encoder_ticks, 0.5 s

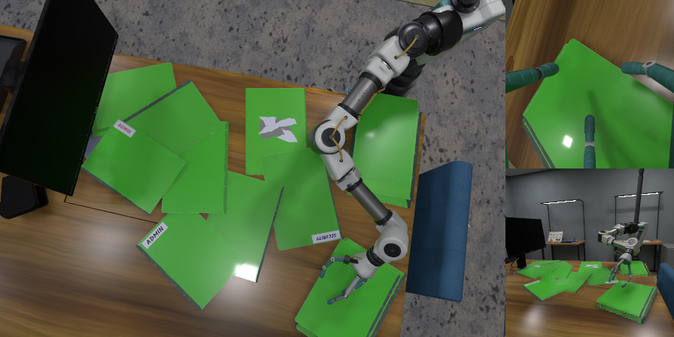R joints 78 65 -84 87 37 -80 -96, 679 -669 88, 28 -64 -72, -49 55 -68, 93, tips 0 -53 199, 47 27 199, -45 26 200. Torso joints 261. Base. Camera 499 -898 1418, -23 10 -97, 37 93 1
2932,2791,1088,3035,2474,1134,955,93,0,-53,199,47,27,199,-45,26,200,261,0,0,2048

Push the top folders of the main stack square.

2887,2941,1101,3135,2483,1173,962,94,0,-53,199,46,27,199,-45,27,200,261,0,0,2048
